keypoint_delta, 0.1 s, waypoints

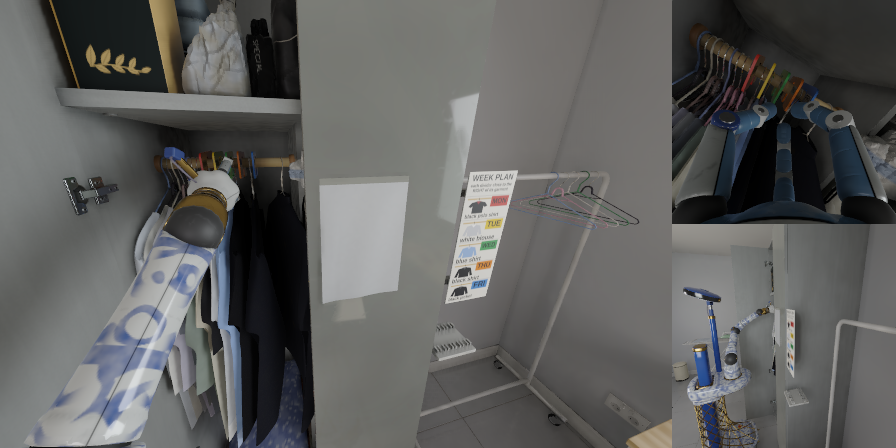R -269 64 538, -26 -20 94, 96 -1 27, 20, tips 0 -18 147, 16 9 147, -16 9 146. Base. Head -24 19. Camera 1659, 0 32 95, 100 0 0

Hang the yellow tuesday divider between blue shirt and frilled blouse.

R538519447443484474526483510t500477500i520512500m480511500 B500500500 E502499
